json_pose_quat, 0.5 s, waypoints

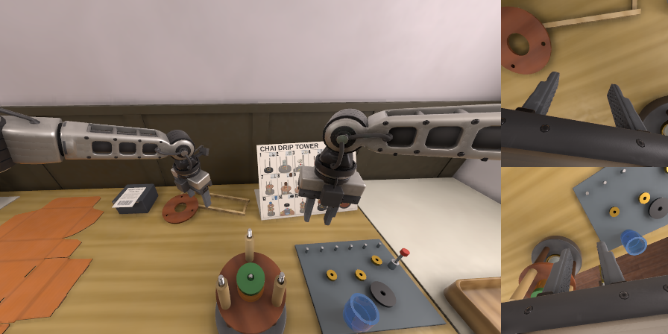R 416 -77 242, -1 1 -100, 1 -100 -1, 34. L 489 271 164, 14 0 -99, -35 -93 -5, 67. Base. Camera 127 19 551, 82 18 -54, 21 -98 0
{"right": {"position": [0.416, -0.077, 0.242], "rotation": [0.003, -1.000, -0.006, 0.005], "gripper": 0.034}, "left": {"position": [0.489, 0.271, 0.164], "rotation": [0.012, -0.981, 0.180, -0.071], "gripper": 0.067}, "base": [0.000, 0.000, 0.000]}

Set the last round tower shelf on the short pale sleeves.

{"right": {"position": [0.481, -0.200, 0.161], "rotation": [0.000, -0.992, -0.129, 0.003], "gripper": 0.040}, "left": {"position": [0.539, 0.374, 0.055], "rotation": [0.012, -0.982, 0.175, -0.070]}}
